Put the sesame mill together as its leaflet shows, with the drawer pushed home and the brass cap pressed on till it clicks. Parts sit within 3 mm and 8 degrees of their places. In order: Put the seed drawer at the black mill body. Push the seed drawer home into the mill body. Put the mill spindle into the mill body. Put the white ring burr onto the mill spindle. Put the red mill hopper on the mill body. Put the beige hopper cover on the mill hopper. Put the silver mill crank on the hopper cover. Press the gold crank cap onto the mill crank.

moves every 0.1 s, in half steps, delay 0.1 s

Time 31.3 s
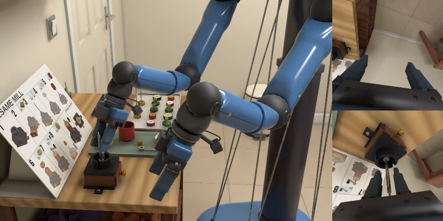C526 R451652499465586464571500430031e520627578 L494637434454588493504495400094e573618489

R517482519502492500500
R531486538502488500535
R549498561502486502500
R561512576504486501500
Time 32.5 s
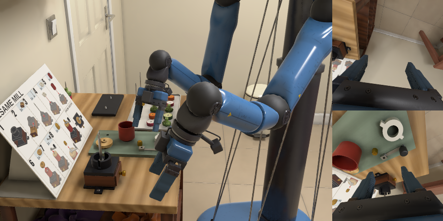C526 R485659541478587457591502459066e545650612 L494637434454588493504495400094e573618489

R555522561497472497500
R543522544497476497500
R528520522500482498500
R514512509500488500500
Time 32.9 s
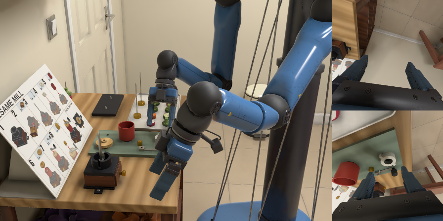C526 R496664553488587451597500477066e557652625 L494637434454588493504495400094e573618489

R505506503
hold
hold
hold
R496518491
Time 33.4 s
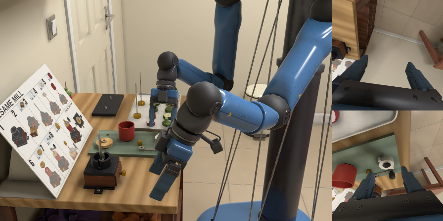C526 R497665554490587451598500481066e559653626 L494637434454588493504495400094e573618489

R494536481
R496536481
R496528484500500500460
R498518490500500500460
